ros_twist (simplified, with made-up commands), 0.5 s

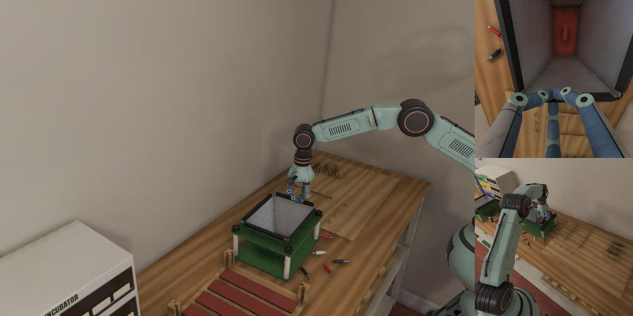R 590 260 988, -3 1 -100, 89 -45 -3, 5, tips 0 -8 145, 6 2 145, -15 7 146. Base. Camera 64 1371 1739, 53 -73 -44, -80 -60 2

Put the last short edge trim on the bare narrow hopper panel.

twist: {linear: {x: -0.001, y: -0.007, z: -0.007}, angular: {x: 0.00, y: 0.00, z: 0.00}}
gripper: {position: 0.000}
thumb: {thumb_x: 0.000, thumb_y: 0.000, thumb_z: 0.000}
index: {index_x: 0.000, index_y: 0.000, index_z: 0.000}
middle: {middle_x: 0.000, middle_y: 0.000, middle_z: 0.000}
cmd_vel: {linear: {x: 0.000, y: 0.000}, angular: {z: 0.000}}
